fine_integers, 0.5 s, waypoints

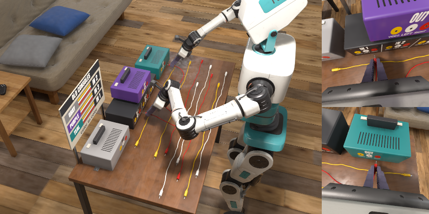R 580 -340 53, 50 0 -86, 0 -100 0, 11. L 579 118 54, 50 0 -86, -1 -100 0, 11. Base. Camera 115 1309 1343, 23 -68 -70, -95 -31 -1
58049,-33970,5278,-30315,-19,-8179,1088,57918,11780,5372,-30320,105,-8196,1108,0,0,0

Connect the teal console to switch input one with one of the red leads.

59929,-34139,5854,-30314,-19,-8176,0,60270,11557,5894,-30321,104,-8199,0,-1,1,0
